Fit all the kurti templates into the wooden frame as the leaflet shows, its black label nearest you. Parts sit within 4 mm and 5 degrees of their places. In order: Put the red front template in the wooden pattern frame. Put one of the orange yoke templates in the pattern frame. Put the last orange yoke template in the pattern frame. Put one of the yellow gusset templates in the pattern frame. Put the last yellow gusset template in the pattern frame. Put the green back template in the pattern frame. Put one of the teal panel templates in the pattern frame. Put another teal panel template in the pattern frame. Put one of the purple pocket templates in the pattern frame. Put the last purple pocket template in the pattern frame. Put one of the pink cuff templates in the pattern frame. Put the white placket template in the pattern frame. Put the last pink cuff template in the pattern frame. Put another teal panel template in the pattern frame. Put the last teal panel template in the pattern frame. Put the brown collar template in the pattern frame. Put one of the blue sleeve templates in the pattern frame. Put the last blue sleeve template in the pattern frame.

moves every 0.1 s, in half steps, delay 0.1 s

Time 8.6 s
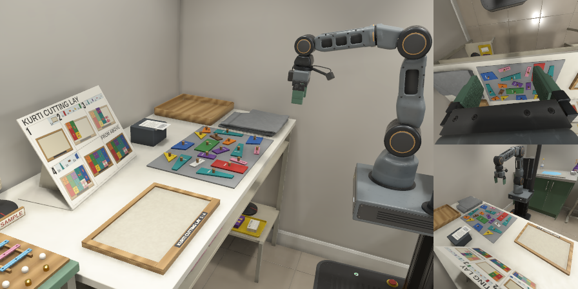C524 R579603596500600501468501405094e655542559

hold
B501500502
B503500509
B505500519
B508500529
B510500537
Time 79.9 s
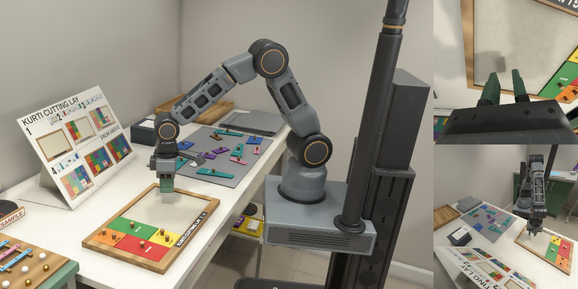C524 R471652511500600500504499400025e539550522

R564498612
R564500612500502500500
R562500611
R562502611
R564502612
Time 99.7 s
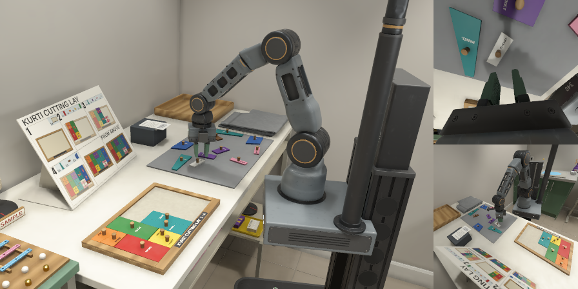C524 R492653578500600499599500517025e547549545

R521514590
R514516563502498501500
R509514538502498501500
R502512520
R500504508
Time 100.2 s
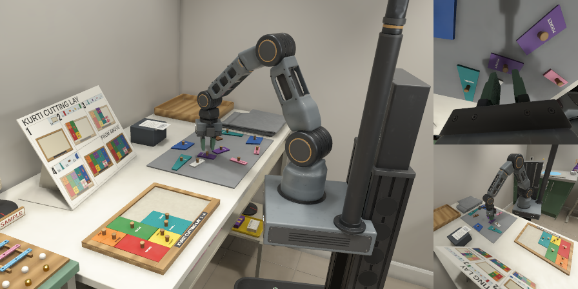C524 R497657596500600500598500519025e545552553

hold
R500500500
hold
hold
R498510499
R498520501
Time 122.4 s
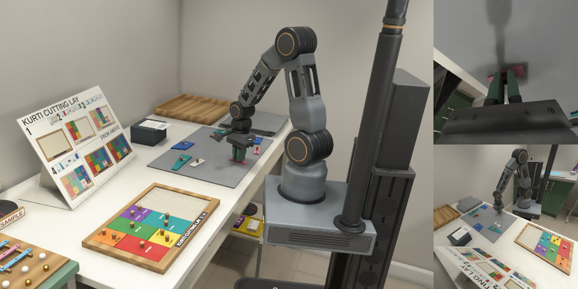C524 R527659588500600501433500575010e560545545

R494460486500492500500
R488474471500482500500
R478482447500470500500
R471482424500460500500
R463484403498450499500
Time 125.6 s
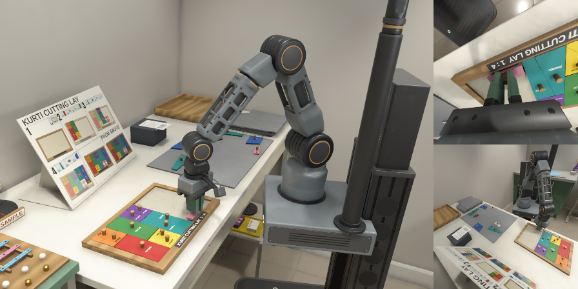C524 R489660489499600501440500420010e544549513

R501506496
R501504498
R500504500
R500504500
hold
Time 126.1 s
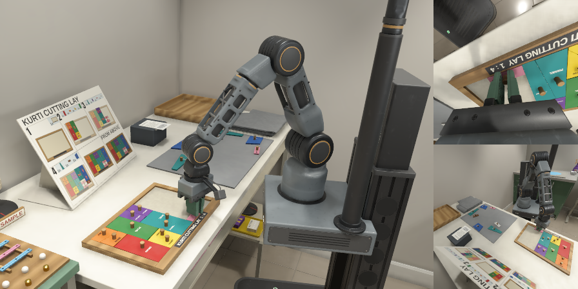C524 R489661489499600501440500420010e543550512

hold
R500500500498500499515
hold
R500500500500500500500
hold
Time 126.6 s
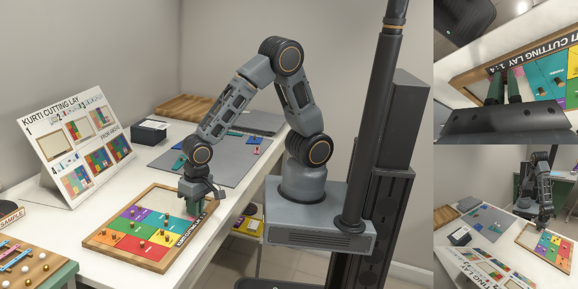C524 R489661489499600500440500420011e543550512

hold
hold
R500490500
R500470500
R500462508
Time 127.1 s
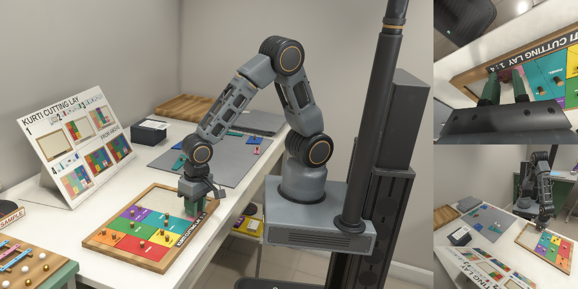C524 R489658489499600500440500420025e545549513

R500470521
R499478546
R497484572
R496486595501502498500
R495490611
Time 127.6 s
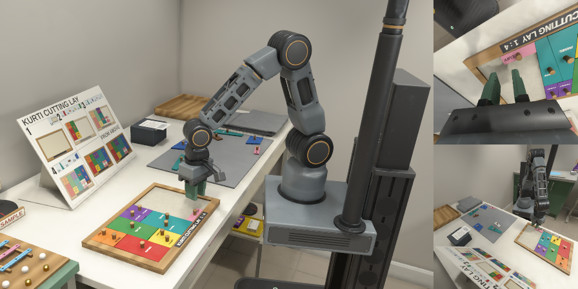C524 R488652504500600500440500420025e550546520

R496494622
R496496624500500500500
R498498625500502500500
R497502627
R495504626
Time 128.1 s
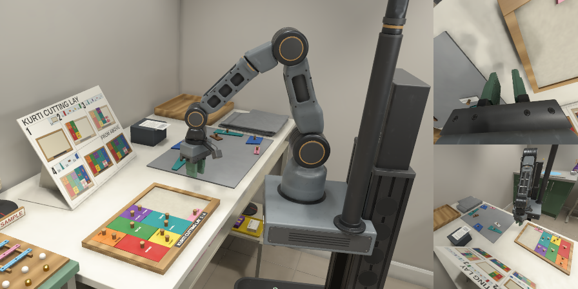C524 R487651538500600499439499421025e550545529

R493506625
R495508626
R495512626
R495516613502502499500
R497518593
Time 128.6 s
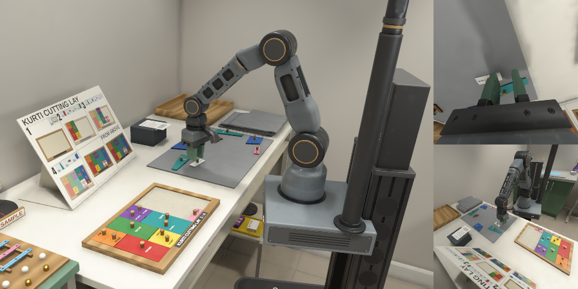C524 R486654570501600500438500421025e544549542

R499518566
R498516541500500500500
R498512520
R498506506
hold
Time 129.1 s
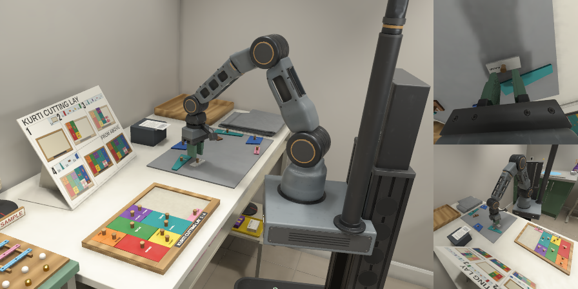C524 R485657581501600500438500422025e540553547

hold
hold
R501510502501500502500
R501520504
R501524504
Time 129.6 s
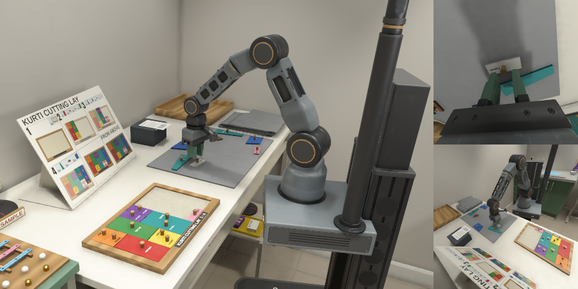C524 R485660581500600500438500422025e540553548

R499522502
R500514500
hold
R500500500
hold
R500500500500500500475
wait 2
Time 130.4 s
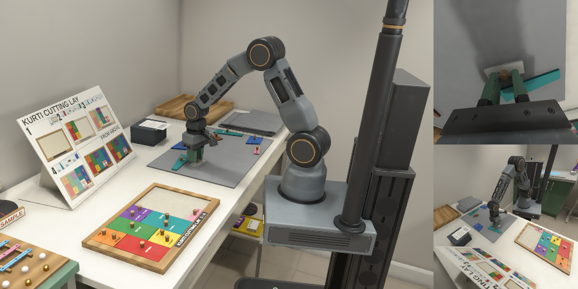C524 R485663581500600500438500422025e538554549

hold
hold
hold
hold
hold
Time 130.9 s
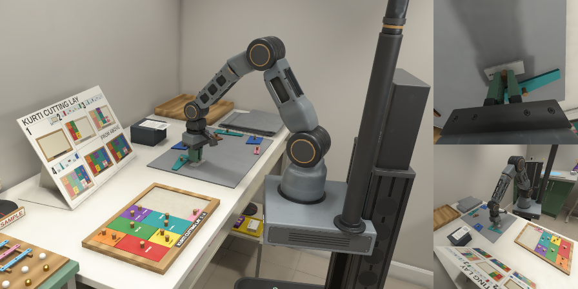C524 R485663581500600500438500422010e538554549

R500496500
R500476500
R501458498
R500460487
R499472470500498500500
R496480444500496500500
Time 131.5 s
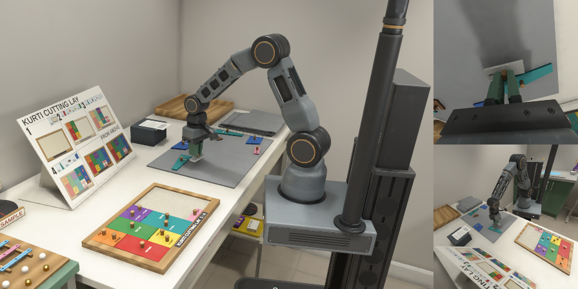C524 R485655578500600500438500421010e542551545

R495482421500494500500
R493484400500494500500
R493486387500494500500
R494488381498492499500
R495492379498492499500
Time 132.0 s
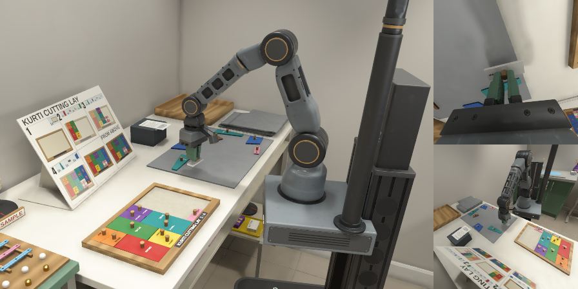C524 R484650551500600501443501418010e548547534

R493494379498494499500
R493496379498494499500
R492498381498492499500
R492502381500492500500
R491506378500492500500
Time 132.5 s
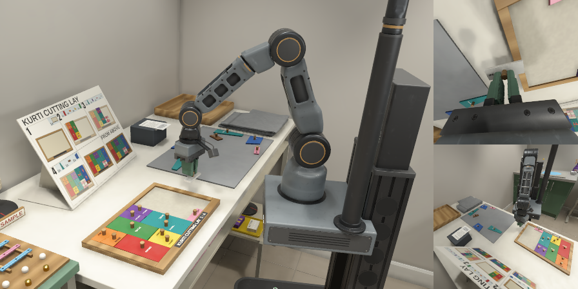C524 R482649522500600501448501414010e548546524

R492508383498494499500
R493510400498494499500
R494514423
R494516450498496501500
R497518474
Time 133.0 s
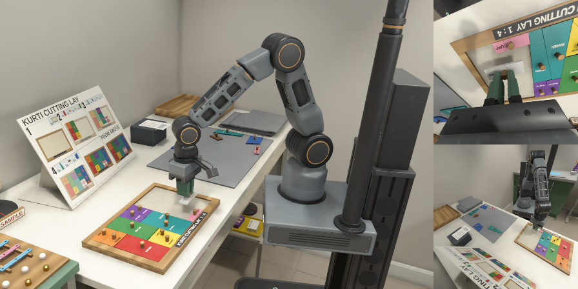C524 R481652495500600501453501412010e543549515

R499526489
R499536496500500500500
R500526500
hold
hold
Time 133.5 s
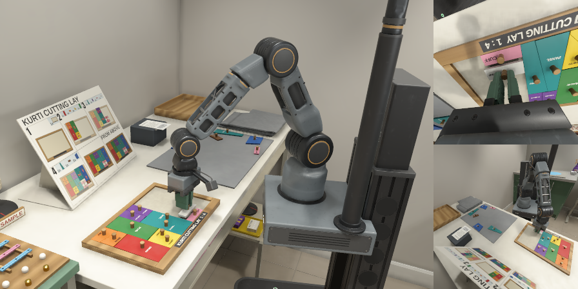C524 R481659493500600500454500411010e540551514

hold
hold
R500502500
R500504500
R500506500
R500508500
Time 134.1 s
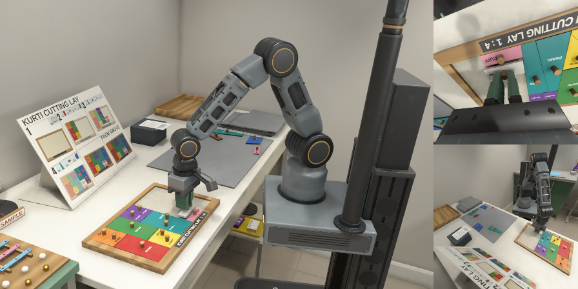C524 R481659493500600500454500411010e539551513

R500508500
R501506498
R501504496
R501504498
R500504500
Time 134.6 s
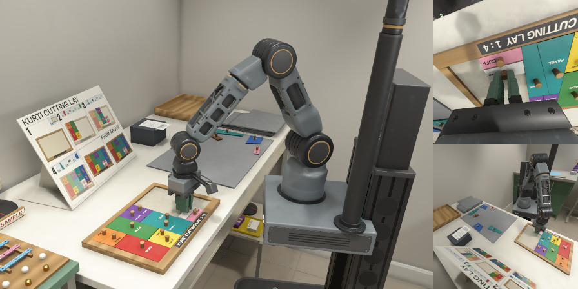C524 R481661492500600500454500411010e539552513

hold
hold
R500502500500500500515
hold
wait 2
R500500500
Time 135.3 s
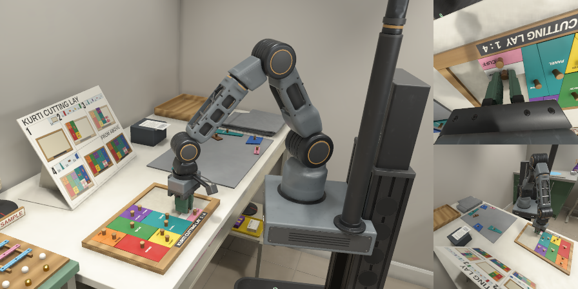C524 R481662492500600500454500411023e538552513

hold
R500488500
R500470500
R506462508
R512472522
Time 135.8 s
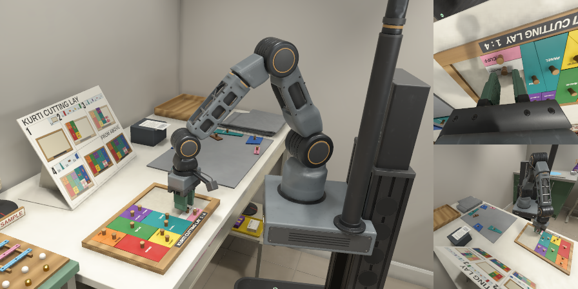C524 R482656493499600500454500411025e542550514

R525482543
R538486566
R551488587
R559490602
R565492610
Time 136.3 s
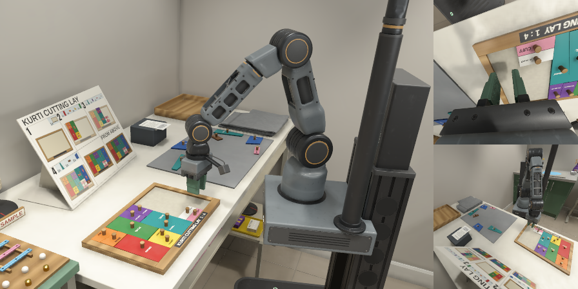C524 R494652516499600500454500411025e554544523

R566494614
R566496614
R566498614
R566500614502502499500
R566500614
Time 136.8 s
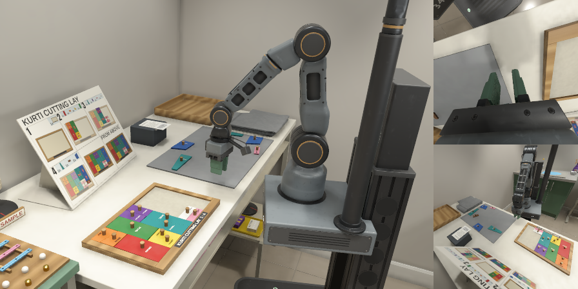C524 R510651544499600500453499412025e569542528

R566502614
R566502614
R565504616
R565504616
R565506616
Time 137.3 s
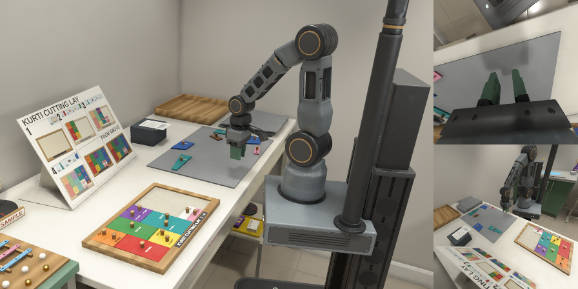C524 R528652575500600500453500412025e570542532

R565508616
R565508616
R567510616
R560514606
R549516588
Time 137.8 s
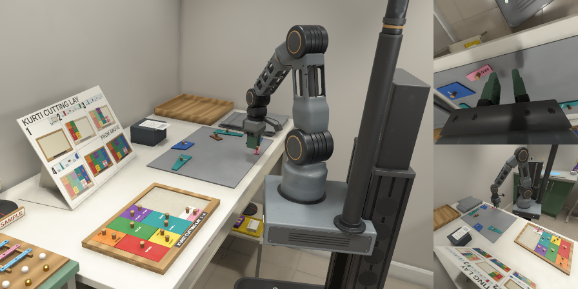C524 R545655605500600500453500412025e567545548

R535514563
R522514538
R511510520
hold
R501502502500502500500
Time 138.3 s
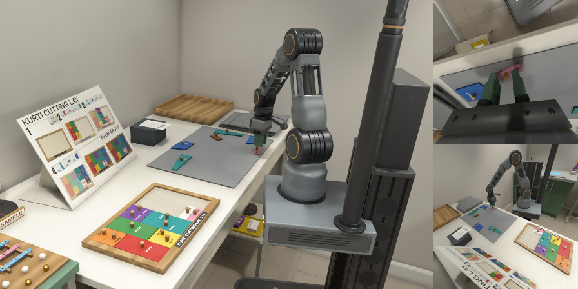C524 R550657614500600501453501412025e567548556

hold
hold
R501508498
R501518498
R501524498
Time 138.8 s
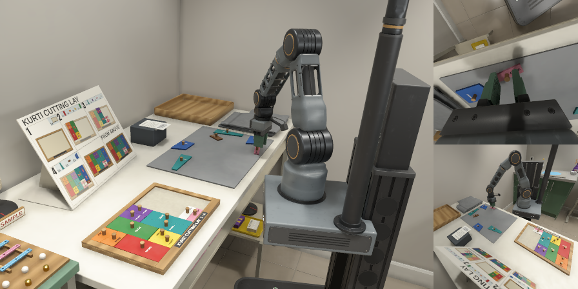C524 R550660614500600501452501412025e566548557

R501522498
R500512500
hold
R500500500
hold
R500500500500500500475
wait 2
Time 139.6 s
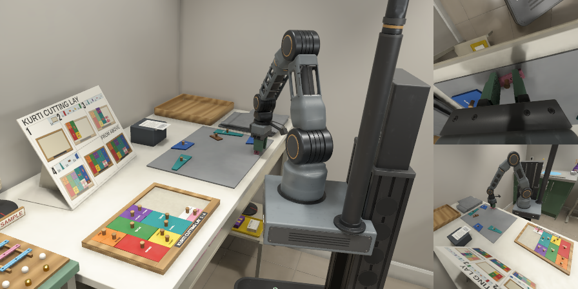C524 R551663614500600500452501412025e566549559

hold
hold
hold
R500496500
R500476500
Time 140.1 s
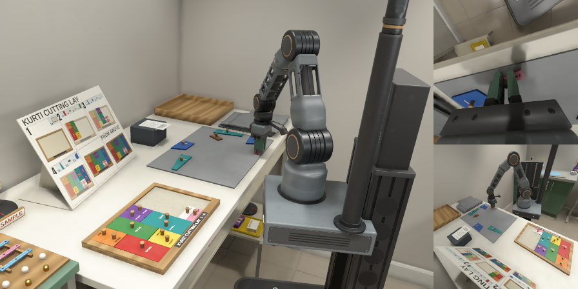C524 R551662614500600500452500412010e566549559

R499458498500498500500
R491462487500488500500
R482476471500476500500
R466482448498462499500
R452484425500448500500
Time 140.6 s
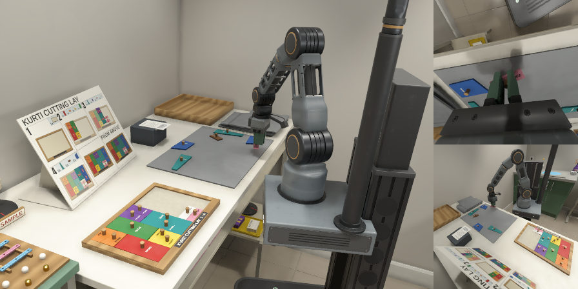C524 R545654605501600500473501404010e567545550

R441486407500434500500
R433488396500426500500
R431490391498422501500
R429492389498420501500
R429492391498420501500
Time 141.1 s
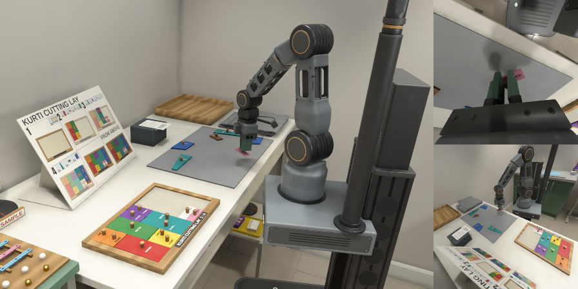C524 R529651580501600501535501406010e569542533

R429494391498422501500
R429496389498422501500
R429496389498422501500
R429496391498422501500
R427498390498422501500
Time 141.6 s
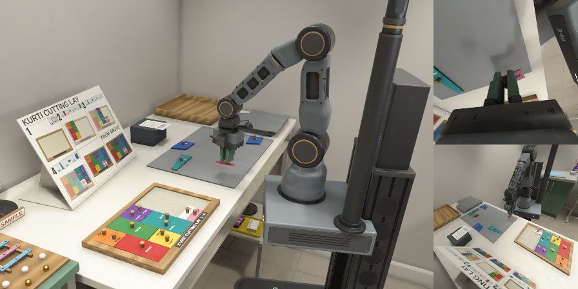C524 R510649550500600501589500454010e569542529

R427500388498420499500
R427502388498420499500
R427502390498422501500
R427504390498422501500
R427506390498422501500
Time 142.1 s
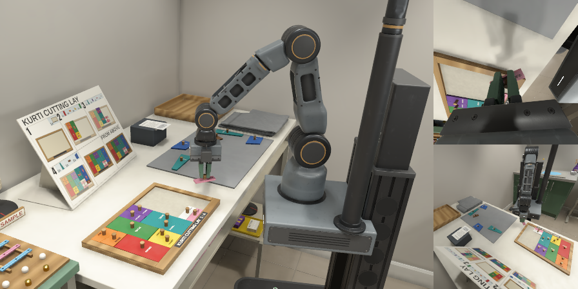C524 R489650516500600501594499533010e555544524

R429508391498424501500
R439510406498434501500
R453514427498448501500
R468514453499466502500
R479516473499480502500
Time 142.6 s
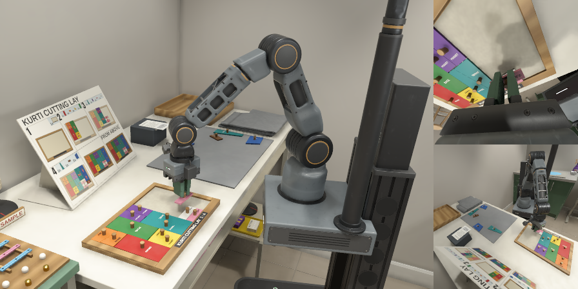C524 R477653497500600500569500572010e541550516

R489526488500490500500
R497536497
R500526500
hold
hold
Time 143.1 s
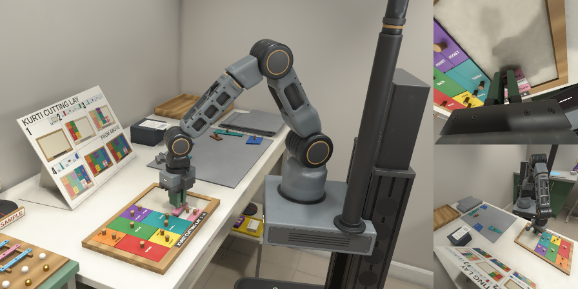C524 R476659496500600500566500575010e537552514

R499500502
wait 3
R500502500
R500506500
R502508501
R502508501
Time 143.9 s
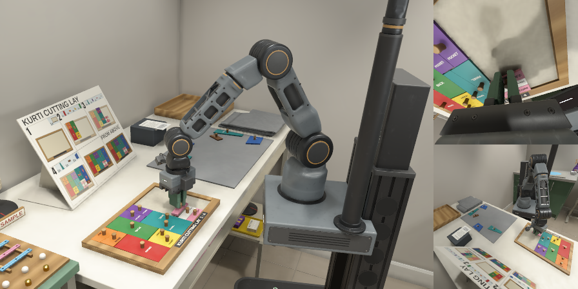C524 R476660496500600500566500575010e536553514

R501508498
R501506498
R501506498
hold
hold
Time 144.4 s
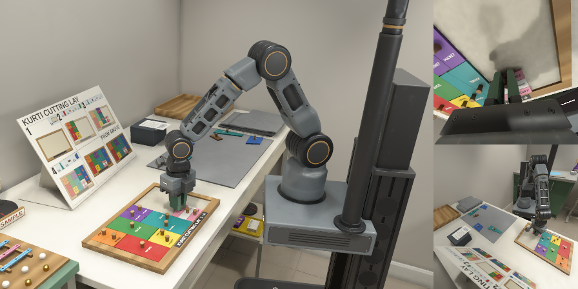C524 R476661495500600500566500575010e536553514

R500502500500500500515
hold
hold
hold
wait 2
R500496500
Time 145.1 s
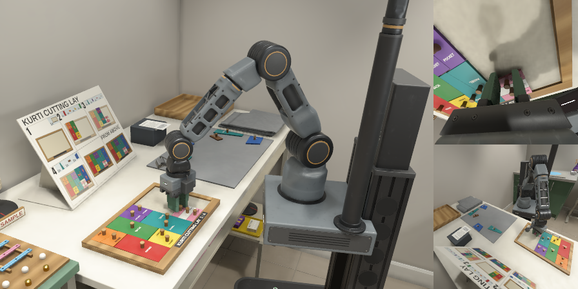C524 R476661495500600500566500575025e536553514

R500480500
R499462502
R500464513499502502500
R500476529498506499500
R498482556498510499500
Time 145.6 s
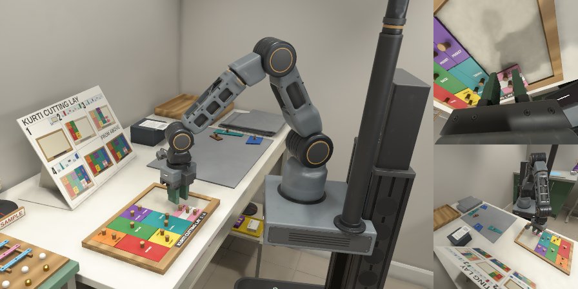C524 R476655498499600500567501574025e540551516

R495484578500512500500
R497488599500516500500
R496492610500518500500
R496494616502518501500
R496498618502518499500
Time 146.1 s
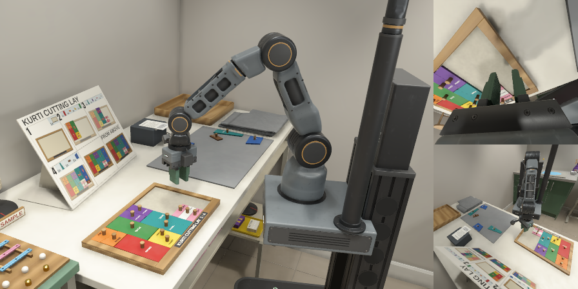C524 R475651528499600500579501562025e542549526

R496500618501518498500
R496504618500518500500
R496506618502518501500
R496508618502518501500
R494510617502518501500
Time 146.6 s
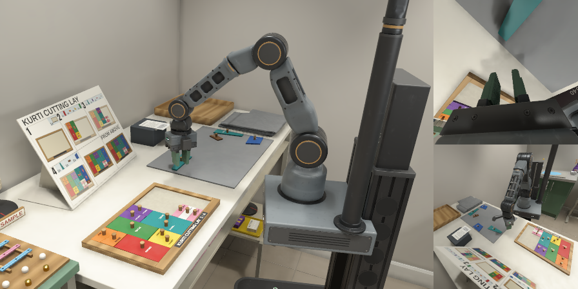C524 R474652557500600499587501549025e539551537

R495514613502518501500
R496516597500516500500
R496518574500512500500
R496518547502508501500
R498514527502504501500
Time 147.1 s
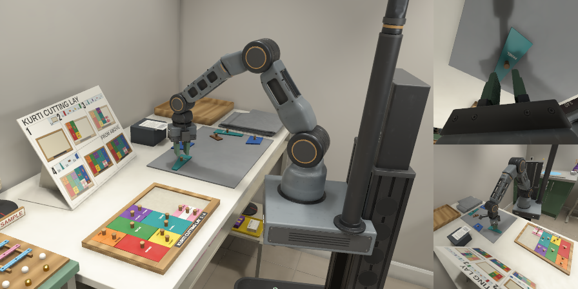C524 R472657580499600499593501537025e534557548

R499508510
hold
hold
R500500500
R500502500
R500510500501500498500
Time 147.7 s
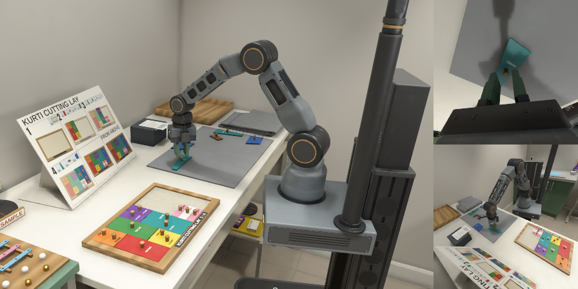C524 R472658581499600500593501537025e533558549

R500518500
R500522500
R500522500
R500514500
hold
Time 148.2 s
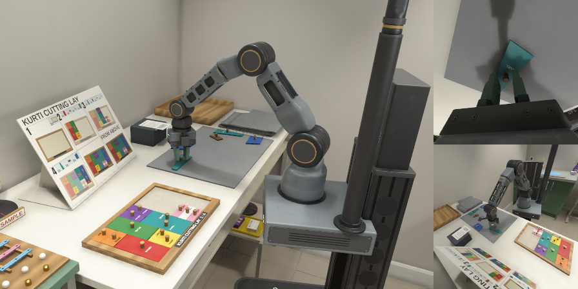C524 R472663581500600500593500537025e531560550

hold
R501500498500500500475
hold
R500500500
hold
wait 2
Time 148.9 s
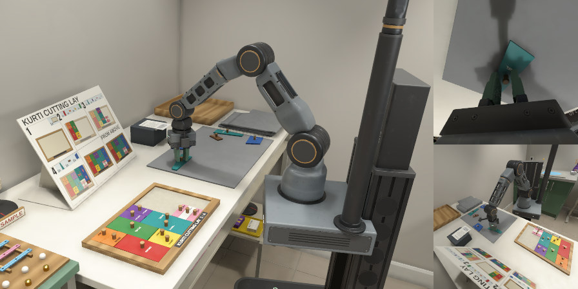C524 R472663581500600500593500537011e531560550

hold
hold
R500496500
R500476500
R501458498502502501500
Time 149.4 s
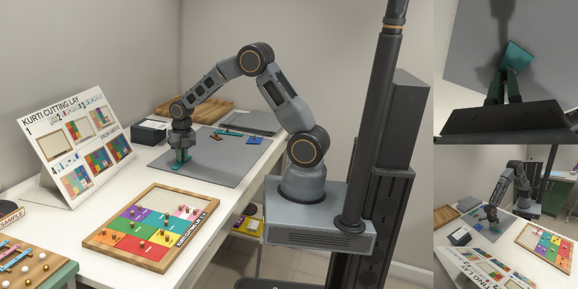C524 R472661581500600500593500537010e532559549

R498460487500508500500
R496472472501518498500
R491478447501530498500
R490482424500542500500
R486484402500552500500
